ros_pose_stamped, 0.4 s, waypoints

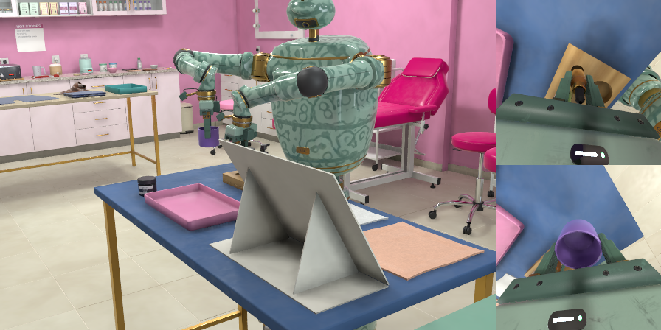R 392 -241 163, 0 -1 -100, -72 -70 0, 71. L 386 -97 88, 0 -14 -99, -100 0 0, 25. Base. Camera 1716 1184 527, -71 -66 -24, -68 74 -3
right_pose: {position: {x: 0.3917, y: -0.2410, z: 0.1627}, orientation: {x: 0.922, y: -0.388, z: 0.001, w: 0.003}}
right_gripper: {position: 0.0710}
left_pose: {position: {x: 0.3863, y: -0.0969, z: 0.0883}, orientation: {x: 0.705, y: -0.706, z: 0.050, w: 0.049}}
left_gripper: {position: 0.0255}
base: {forward: 0.0000, left: 0.0000, turn_left: 0.000}

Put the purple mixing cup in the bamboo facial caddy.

right_pose: {position: {x: 0.3915, y: -0.2411, z: 0.1625}, orientation: {x: 0.922, y: -0.388, z: 0.001, w: 0.003}}
right_gripper: {position: 0.0610}
left_pose: {position: {x: 0.3868, y: -0.0983, z: 0.0793}, orientation: {x: 0.705, y: -0.706, z: 0.048, w: 0.053}}
left_gripper: {position: 0.0000}
base: {forward: 0.0000, left: 0.0001, turn_left: 0.000}
